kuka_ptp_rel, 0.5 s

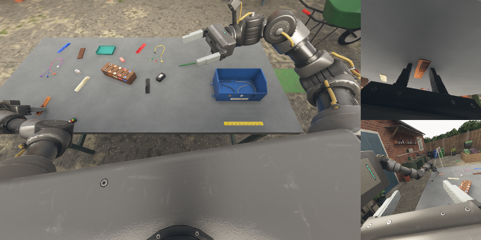R joints 64 47 -50 107 -43 42 -112, 481 -105 1171, -20 97 -10, 98 20 2, 110. L joints 46 21 67 67 -4 -96 -72, 555 688 876, 56 -10 -83, 18 98 0, 44. Torso joints 748. Base. Camera 112 -9 1423, 44 -7 -90, -15 -99 0

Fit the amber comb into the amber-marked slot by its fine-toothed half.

L: PTP_REL {A1 0.39, A2 0.06, A3 -0.54, A4 0.95, A5 0.07, A6 -1.09, A7 0.40}
L: GRIP(0.0)
